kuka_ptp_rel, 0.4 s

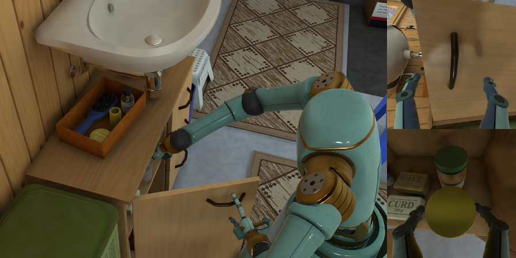R joints 69 26 -75 67 17 -39 149, 617 -111 87, 71 9 -70, 13 -99 0, 65, tips 0 -42 97, 0 34 97. L joints 65 59 -123 129 -88 -50 119, 296 49 181, 63 -76 -13, -8 11 -99, 83, tips 0 50 96, 0 -47 97. Torso joints 23. Camera 283 780 1214, 13 -68 -72, -96 -26 7

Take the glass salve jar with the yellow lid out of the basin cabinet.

R: PTP_REL {A1 0.08, A2 0.19, A3 0.01, A4 0.26, A5 0.18, A6 -0.11, A7 -0.11}
R: GRIP(40.9)
R: SET_thumb({thumb_x 0.0, thumb_y 36.0, thumb_z -4.8})
R: SET_index({index_x 0.0, index_y -40.4, index_z -16.1})
L: PTP_REL {A1 1.17, A2 5.02, A3 -0.95, A4 2.14, A5 -5.46, A6 1.78, A7 -6.94}
